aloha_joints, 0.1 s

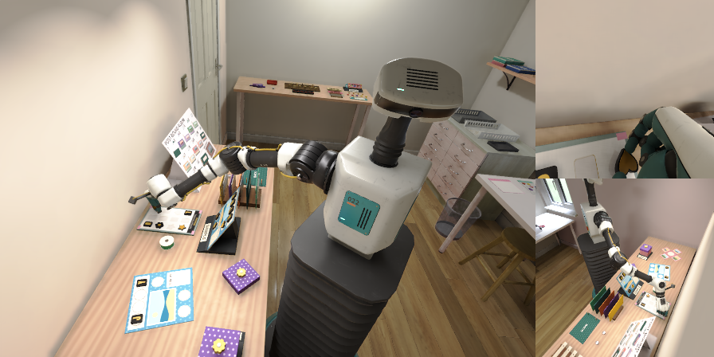R joints -22 67 62 38 -58 91, 171 -799 25, -10 3 -99, -18 -98 -1, 14, tips 18 26 108, 17 65 108, 6 45 63, -10 41 57, -22 41 52. Torso joints 385. Base. Camera 641 85 888, -68 -45 -59, -60 80 9
[-0.385, 1.177, 1.075, 0.662, -1.020, 1.585, 0.15, 0.018, 0.026, 0.108, 0.017, 0.065, 0.108, 0.006, 0.045, 0.063, -0.010, 0.041, 0.057, -0.022, 0.041, 0.052, 0.385, 0.000, 0.000, 0.000]

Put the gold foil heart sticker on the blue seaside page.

[-0.438, 1.230, 1.209, 0.732, -1.082, 1.590, 0.00, 0.017, 0.036, 0.103, 0.019, 0.052, 0.102, 0.006, 0.045, 0.063, -0.011, 0.042, 0.057, -0.021, 0.041, 0.052, 0.385, 0.000, 0.000, 0.000]
